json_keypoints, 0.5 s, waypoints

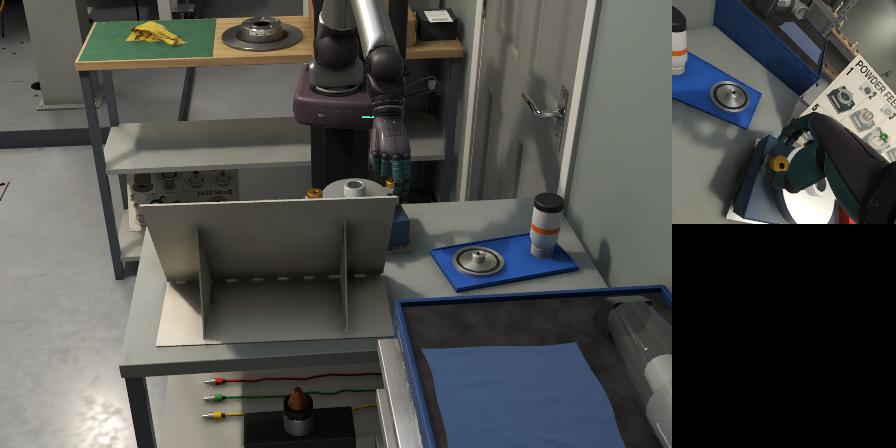R 615 169 130, 0 0 -100, 98 17 0, 46, tips 20 14 125, 23 74 125, 6 75 125, -10 40 66, -22 39 60. Base. Camera 2094 167 958, -84 -7 -53, -8 100 0
{"arm": {"points": [615.3, 169.2, 249.8, 582.5, 163.7, 129.9, 647.1, 175.1, 129.6], "thumb": [20.0, 14.1, 124.9], "index": [23.5, 74.4, 125.2], "middle": [6.4, 75.0, 125.1], "ring": [-9.9, 40.1, 65.8], "little": [-21.6, 38.7, 59.7]}, "base": [0.0, 0.0, 0.000]}

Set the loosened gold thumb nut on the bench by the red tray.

{"arm": {"points": [600.0, 161.4, 251.2, 569.8, 156.3, 131.3, 629.5, 166.9, 131.1], "thumb": [14.5, 19.4, 124.5], "index": [24.1, 75.1, 125.4], "middle": [6.4, 74.8, 125.1], "ring": [-9.9, 40.1, 65.9], "little": [-21.4, 38.7, 59.7]}, "base": [0.0, -0.2, -0.001]}
